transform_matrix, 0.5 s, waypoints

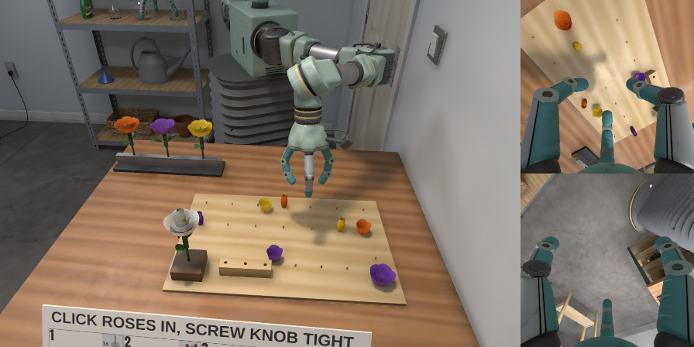R 348 -399 343, 0 0 -100, 0 100 0, 142, tips 0 -82 147, 71 41 147, -71 41 147. L 164 723 172, 2 19 -98, 40 90 18, 64, tips 0 40 147, 34 -20 147, -34 -20 146. Base. Camera 492 1307 672, -28 -76 -58, -94 34 0
right matrix: -1.000 0.000 -0.002 0.348 0.000 1.000 0.002 -0.399 0.002 0.002 -1.000 0.343; gripper: 0.142; thumb: 0.000 -0.082 0.147; index: 0.071 0.041 0.147; middle: -0.071 0.041 0.147
left matrix: -0.917 0.398 0.017 0.164 0.394 0.900 0.185 0.723 0.058 0.177 -0.983 0.172; gripper: 0.064; thumb: 0.000 0.040 0.147; index: 0.034 -0.020 0.147; middle: -0.034 -0.020 0.146
base: 0.000 0.000 0.000

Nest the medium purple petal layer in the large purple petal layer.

right matrix: -1.000 0.000 0.000 0.348 0.000 1.000 0.002 -0.399 0.000 0.002 -1.000 0.344
left matrix: -0.533 0.846 0.010 0.077 0.810 0.507 0.296 0.911 0.245 0.166 -0.955 0.096; index: 0.033 -0.020 0.147
